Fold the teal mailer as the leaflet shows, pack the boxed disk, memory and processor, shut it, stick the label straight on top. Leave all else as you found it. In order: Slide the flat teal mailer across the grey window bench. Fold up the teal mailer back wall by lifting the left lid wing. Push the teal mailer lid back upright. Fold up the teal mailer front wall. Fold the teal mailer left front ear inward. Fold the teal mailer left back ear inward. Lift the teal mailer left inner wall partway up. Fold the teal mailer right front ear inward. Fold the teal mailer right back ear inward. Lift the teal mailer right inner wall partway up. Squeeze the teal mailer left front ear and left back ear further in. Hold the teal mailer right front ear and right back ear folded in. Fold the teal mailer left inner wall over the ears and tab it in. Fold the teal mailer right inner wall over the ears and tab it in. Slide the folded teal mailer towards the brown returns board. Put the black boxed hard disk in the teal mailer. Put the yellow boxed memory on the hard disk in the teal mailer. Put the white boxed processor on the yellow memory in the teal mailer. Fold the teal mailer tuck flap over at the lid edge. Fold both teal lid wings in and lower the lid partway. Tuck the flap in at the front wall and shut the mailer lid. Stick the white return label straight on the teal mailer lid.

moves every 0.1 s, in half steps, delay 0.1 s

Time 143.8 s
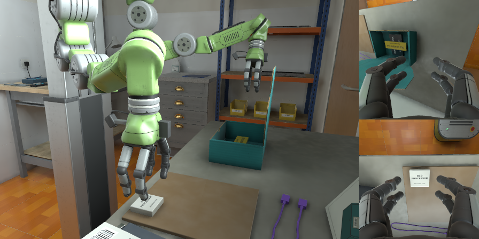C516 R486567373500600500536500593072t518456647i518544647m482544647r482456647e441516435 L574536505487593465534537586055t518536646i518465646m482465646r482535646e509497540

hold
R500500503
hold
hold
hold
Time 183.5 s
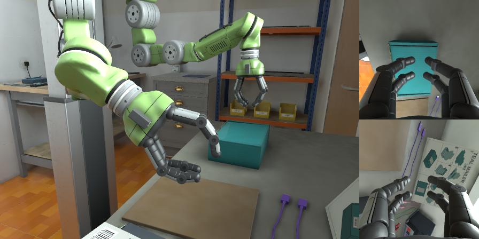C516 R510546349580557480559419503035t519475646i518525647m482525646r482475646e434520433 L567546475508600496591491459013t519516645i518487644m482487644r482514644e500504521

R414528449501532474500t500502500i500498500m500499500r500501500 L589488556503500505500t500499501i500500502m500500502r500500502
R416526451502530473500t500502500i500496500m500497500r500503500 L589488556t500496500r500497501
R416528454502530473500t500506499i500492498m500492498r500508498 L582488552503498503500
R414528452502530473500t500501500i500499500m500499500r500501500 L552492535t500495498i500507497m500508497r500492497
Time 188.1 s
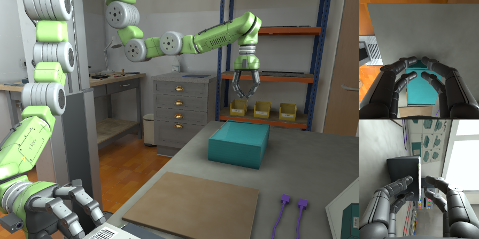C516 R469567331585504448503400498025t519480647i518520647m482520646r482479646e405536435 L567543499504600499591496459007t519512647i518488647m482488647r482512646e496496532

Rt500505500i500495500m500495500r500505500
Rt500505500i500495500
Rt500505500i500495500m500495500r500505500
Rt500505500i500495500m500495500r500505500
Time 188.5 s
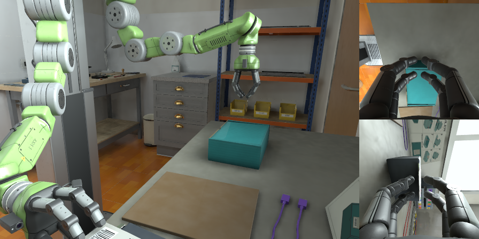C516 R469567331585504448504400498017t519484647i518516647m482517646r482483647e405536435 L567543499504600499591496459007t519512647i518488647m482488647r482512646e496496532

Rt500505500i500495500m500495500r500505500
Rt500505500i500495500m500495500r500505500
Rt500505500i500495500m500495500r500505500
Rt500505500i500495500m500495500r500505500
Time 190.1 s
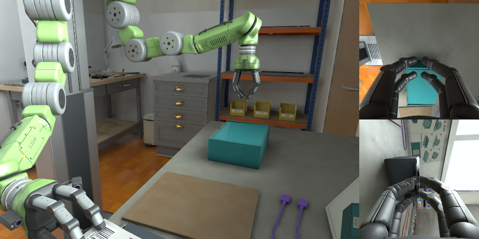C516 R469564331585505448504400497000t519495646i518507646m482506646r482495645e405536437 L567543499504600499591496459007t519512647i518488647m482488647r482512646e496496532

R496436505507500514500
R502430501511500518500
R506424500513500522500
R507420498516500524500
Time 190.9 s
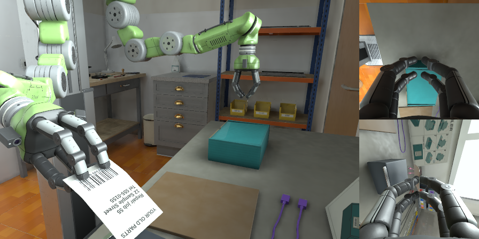C516 R476540336579538452533408481000t519495646i518507646m482506646r482495645e408523442 L567543499504600499591496459007t519512647i518488647m482488647r482512646e496495532

R588476582512498523500
R585476579510496522500
R582478579510496522500
R580480582510498522500e533488505 Le503498500
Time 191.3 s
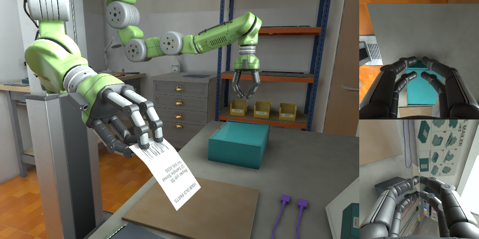C516 R492536350573552455546415476000t519495646i518507646m482506646r482495645e412519446 L567543499504600499591496459007t519512647i518488647m482488647r482512646e496496532

R579482586510498519500e533490508
R576482587508498515500e536498505 Le503494500
R573482593508496512500e535492509
R566490594506496511500e531492513
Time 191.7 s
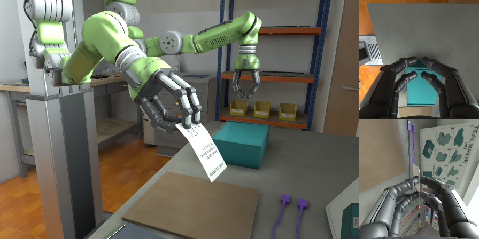C516 R508533367565564460558423472000t519495646i518507646m482506646r482495645e418516448 L567543499504600498591496460007t519512647i518488647m482488647r482512646e496495532

R561490598506496508500e527492518 Le504504498
R557496602
R552500605503498503500
R545500607501496498500
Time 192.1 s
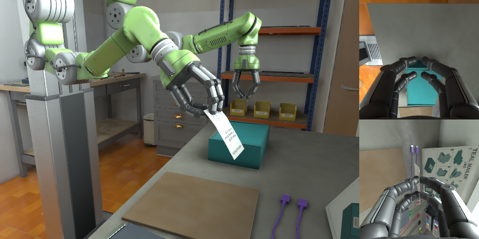C516 R522532390562570464563428470000t519495646i518507646m482506646r482495645e424516453 L567543499504600499591496459007t519512647i518488647m482488647r482512646e496495532

R536506611500496494500
R529510613498496490500
R525514614496498489500
R518516614496498486500
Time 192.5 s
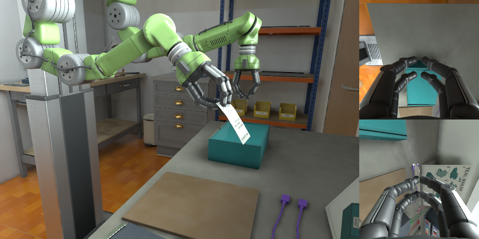C516 R530533410564568464561426472000t519495646i518507646m482506646r482495645e422517459 L567543499503600499591496459007t519512647i518488647m482488647r482512646e496495532

R512520614496496483500
R508522616493496481500
R504524615491496479500
R501524615491498477500
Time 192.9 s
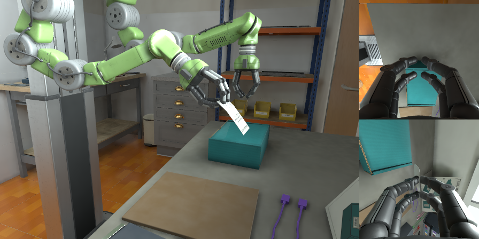C516 R533536433572559463553419476000t519495646i518507646m482506646r482495645e415522466 L567543499503600499591496459007t519512647i518488647m482488647r482512646e496495532

R498526615491498477500
R497528614490496475500
R494530614490496475500
R494530614489498472500
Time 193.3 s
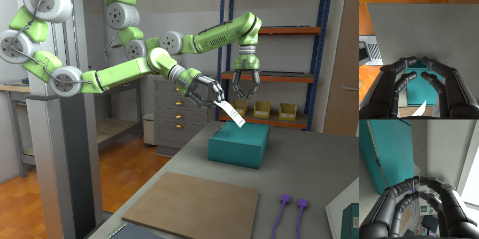C516 R533542460582542460538409483000t519495646i518507646m482506646r482495645e407530469 L567543499503600499591496459007t519512647i518488647m482488647r482512646e496495532

R494520590493498478500
R495510546495498488500
hold
hold
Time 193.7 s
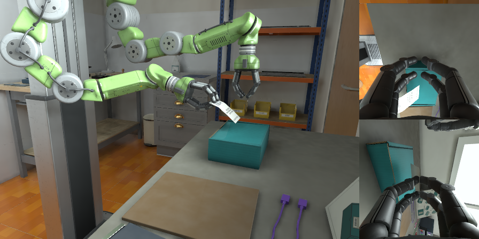C516 R533546474587529459527404488000t519495646i518507646m482506646r482495645e407533470 L567543500503600498591496459007t519512647i518488647m482488647r482512646e496495532

hold
R498498499
hold
B507497500
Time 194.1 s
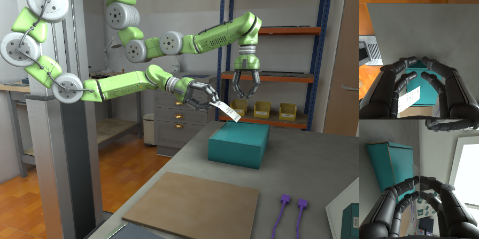C516 R533546474587529460527404488000t519495646i518507646m482506646r482495645e407533470 L567543499504600499591496459007t519512647i518488647m482488647r482512646e496495532

B520492501
B532486502
B537484502
B534485501
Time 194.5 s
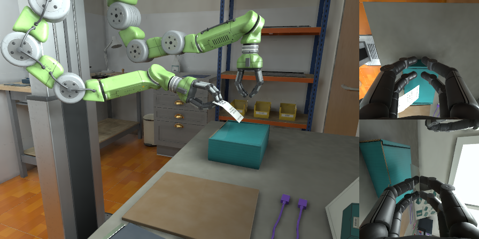C516 R539545469587529460526404489000t519495646i518507646m482506646r482495645e416533462 L573542495504600498591495460007t519512647i518488647m482488647r482512646e504495524

B524490500
hold
hold
hold
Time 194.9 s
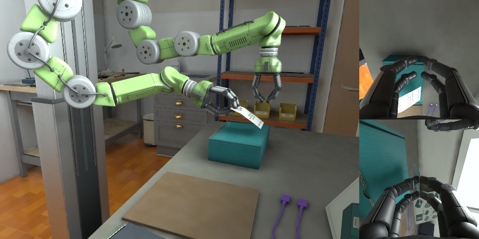C516 R548547459587530460527405487000t519495646i518507646m482506646r482495645e420533457 L582544485503600499592497460007t519512647i518488647m482488647r482512646e509495519

hold
hold
hold
Rt500510495m500485492
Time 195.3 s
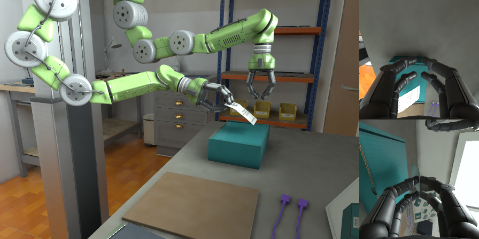C516 R545545463587529460526404488000t519495646i518507646m482506646r482495645e420533458 L579542488504600498592496460007t519512647i518488647m482488647r482512646e509495520

hold
hold
hold
R495516503502500501500e500490500 L476506466500500500500
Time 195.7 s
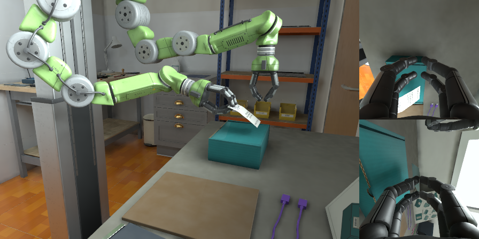C516 R546545462587529460527404488000t519495646i518507646m482506646r482495645e420533457 L580543487504600499592496460007t519512647i518488647m482488647r482512646e508495520

R497536500503500503500 L462520425500500503500
R497542497503500505500 L453526404502502504500
R497536497 L452526403
R498528499502500504500 L451520404502502501500
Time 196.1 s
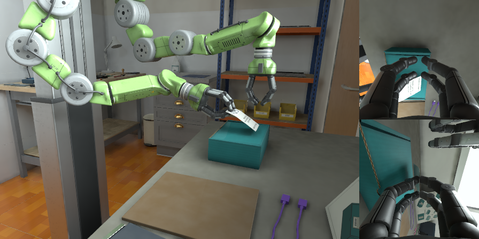C516 R545551462586531460529405487000t519495646i518507646m482506646r482495645e420533457 L574546476502600499591498460007t519512647i518488647m482488647r482512646e506495514

R497526500502500504500 L450524411
R497516500 L458540429499500502500
L468560448
L482562472499502502500
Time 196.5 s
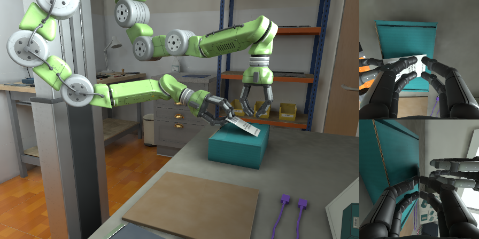C516 R545557462585534461531406486000t519495646i518507646m482506646r482495645e420533457 L564554456500600500591500459007t519512647i518488647m482488647r482512646e503497504

L494552489
L500538500
L500526503
R497498503 L497516503
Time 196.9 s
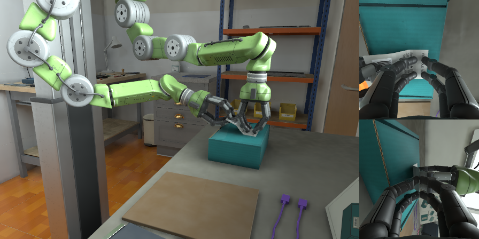C516 R545557462585534461531406486000t519495646i518507646m482506646r482495645e420533457 L563563453500600500591500458007t519511646i518488646m482488647r482512646e503500503

L496516505
hold
hold
Lt500502501
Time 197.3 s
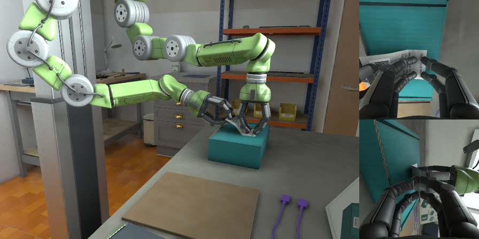C516 R545557462585534460531406486000t519495646i518507646m482506646r482495645e420533457 L563563453501600499591499458007t519511646i518488646m482488647r482511646e503501503

hold
Rt500508496i500489495m500489494r500509496 Lt499503501r500501501
Rt500503499i500496499m500496499r500503499
Rt500499500i500501500m500501500r500499500
Rt500498500i500501500m500501500r500499500
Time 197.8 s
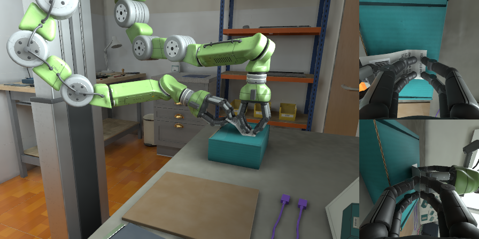C516 R545556462585534461531406486000t519495646i518507647m482507646r482494646e420533457 L563563453501600499591499458007t518511646i518488646m482488647r482511646e503501503

Rt500498500i500502500m500502500r500498500 Lr500502501
Rt500498500i500502500m500502500r500498500 Lt500503502
Rt500494500i500506500m500506500r500494500 Lt500504502
Rt500486500i500511500m500511500r500486500
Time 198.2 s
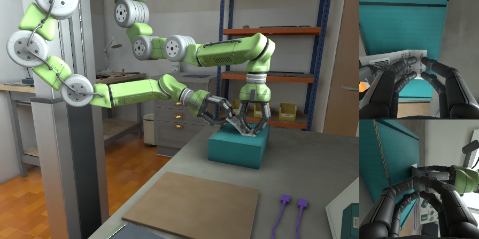C516 R545556462585534461531406486001t519492646i518509647m482509646r482492646e420533457 L563563453501600499591499458007t518511646i518488646m482488647r482511646e503501503

Rt500482500i500512500m500512500r500481500
Rt499484499m500509500r500482500 Li500500501
Rt499489499r500487500
Rm500503500 Lt500505502r500502502
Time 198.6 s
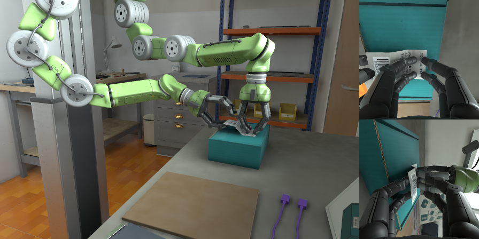C516 R545556462585534461531406486032t518473646i518521647m482521646r482474645e420533457 L563563453501600499591499458007t518511646i518488647m482488647r482512646e503501503

Rt500502500i500494499m500495499r500501500 Lm500499500
Rt501510499i500487496m500488497r500510499
Rt501515497i500482493m500482494r500516496 Lr500503501
Rt500511498i500487495m500487495r500514497
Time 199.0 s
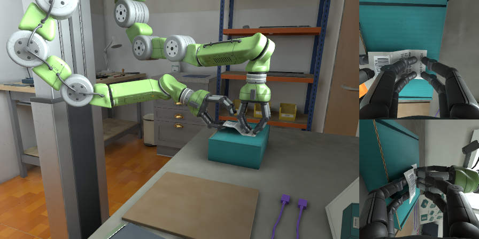C516 R545556462585534461531406486021t518477645i518514644m482514645r482478645e420533457 L563563453501600499591499458007t518512646i518488647m482488647r482511647e503501503

Rt500507499i500492498m500492498r500510498
R496498502t500501501i500499501m500499501r500503500 Lm500501500
R492498503t500499502i500503503m500502503r500500501 Li500499500
R490498505i500504503m500504503r500498501
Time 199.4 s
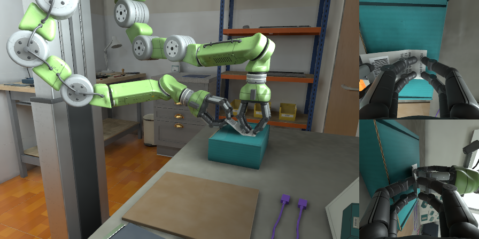C516 R545557462585534461531406486003t519485644i518504641m482505642r482487644e420533457 L563563453501600499591499458007t518512646i518488647m482487647r482512646e503501503

R490498505t500499501i500504503r500499501 Lt501505502
R489500506m500503502 Lr500504502
R488500505r500501500
R488498505i500502501m500502501r500501500 Lt500506503
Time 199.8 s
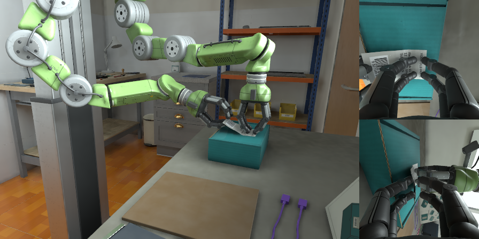C516 R544557463585534461531406486011t518481647i518508645m482508645r482482646e419534457 L563563453501600499591499458008t518511646i518488646m482488647r482511646e503501503

R486496507
R485498508
R485498508r500502499 Lr500505502
Rt500501500m500501501 L496516505t500506502r500504501
